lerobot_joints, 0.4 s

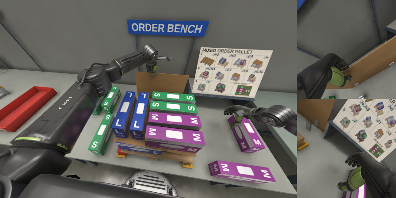R joints 93 81 -112 106 60 -40 39, 472 -417 151, 0 -2 -100, 100 1 0, 68, tips 15 5 125, 21 88 125, 4 88 125, -13 89 122, -28 91 108. L joints 89 7 -85 44 61 -64 43, 710 57 254, 0 1 -100, -100 0 0, 11, tips 15 -32 124, 21 -59 126, 4 -58 126, -13 -58 122, -27 -63 109. Torso joints 407. Base. Camera 102 8 655, 67 10 -73, 14 -99 0
{"right_j1.pos": 93.0, "right_j2.pos": 81.4, "right_j3.pos": -111.9, "right_j4.pos": 106.3, "right_j5.pos": 60.5, "right_j6.pos": -40.2, "right_j7.pos": 38.9, "right_grip.pos": 71, "right_thumb_x.pos": 15.2, "right_thumb_y.pos": 5.3, "right_thumb_z.pos": 124.6, "right_index_x.pos": 21.1, "right_index_y.pos": 88.2, "right_index_z.pos": 125.5, "right_middle_x.pos": 4.1, "right_middle_y.pos": 88.3, "right_middle_z.pos": 125.4, "right_ring_x.pos": -12.5, "right_ring_y.pos": 88.7, "right_ring_z.pos": 121.9, "right_little_x.pos": -27.6, "right_little_y.pos": 90.5, "right_little_z.pos": 108.4, "left_j1.pos": 88.9, "left_j2.pos": 6.5, "left_j3.pos": -85.3, "left_j4.pos": 44.1, "left_j5.pos": 61.5, "left_j6.pos": -63.6, "left_j7.pos": 42.8, "left_grip.pos": 12, "left_thumb_x.pos": 15.2, "left_thumb_y.pos": -32.4, "left_thumb_z.pos": 124.4, "left_index_x.pos": 20.7, "left_index_y.pos": -59.4, "left_index_z.pos": 125.5, "left_middle_x.pos": 4.2, "left_middle_y.pos": -58.3, "left_middle_z.pos": 125.7, "left_ring_x.pos": -12.6, "left_ring_y.pos": -58.5, "left_ring_z.pos": 122.0, "left_little_x.pos": -27.2, "left_little_y.pos": -63.1, "left_little_z.pos": 109.2, "t1.pos": 406.9, "forward.pos": 0.0, "left.pos": 0.0, "turn_left.pos": 0.0}

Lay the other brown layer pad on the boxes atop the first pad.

{"right_j1.pos": 93.0, "right_j2.pos": 81.4, "right_j3.pos": -111.9, "right_j4.pos": 106.3, "right_j5.pos": 60.4, "right_j6.pos": -40.2, "right_j7.pos": 39.0, "right_grip.pos": 71, "right_thumb_x.pos": 15.3, "right_thumb_y.pos": 5.2, "right_thumb_z.pos": 124.6, "right_index_x.pos": 21.0, "right_index_y.pos": 88.4, "right_index_z.pos": 125.5, "right_middle_x.pos": 4.1, "right_middle_y.pos": 88.4, "right_middle_z.pos": 125.4, "right_ring_x.pos": -12.5, "right_ring_y.pos": 88.9, "right_ring_z.pos": 121.9, "right_little_x.pos": -27.5, "right_little_y.pos": 90.7, "right_little_z.pos": 108.3, "left_j1.pos": 88.9, "left_j2.pos": 6.6, "left_j3.pos": -85.3, "left_j4.pos": 44.2, "left_j5.pos": 61.5, "left_j6.pos": -63.6, "left_j7.pos": 42.8, "left_grip.pos": 0, "left_thumb_x.pos": 15.3, "left_thumb_y.pos": -39.2, "left_thumb_z.pos": 124.4, "left_index_x.pos": 20.8, "left_index_y.pos": -50.6, "left_index_z.pos": 125.7, "left_middle_x.pos": 4.1, "left_middle_y.pos": -52.0, "left_middle_z.pos": 125.5, "left_ring_x.pos": -12.6, "left_ring_y.pos": -51.2, "left_ring_z.pos": 122.0, "left_little_x.pos": -27.2, "left_little_y.pos": -55.0, "left_little_z.pos": 109.2, "t1.pos": 406.9, "forward.pos": -0.1, "left.pos": -0.1, "turn_left.pos": 0.0}
